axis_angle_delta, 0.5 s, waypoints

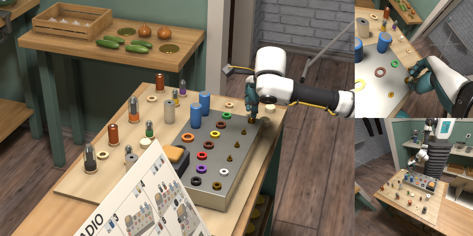R 393 -374 100, 0 0 -100, 0 -100 0, 20, tips 14 29 124, 23 64 125, 6 64 125, -10 40 65, -21 39 58. Base. Camera 636 896 882, -2 -84 -53, -100 3 0

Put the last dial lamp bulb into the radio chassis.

position: -0.8 -3.2 1.6; rotation: 0.00 0.00 1.00 21.4; gripper: 1.9; thumb: 0.0 0.0 0.0; index: 0.0 0.0 0.0; middle: 0.0 0.0 0.0; ring: 0.0 0.0 0.1; little: 0.0 0.0 0.1
base: 0.1 0.0 0.0
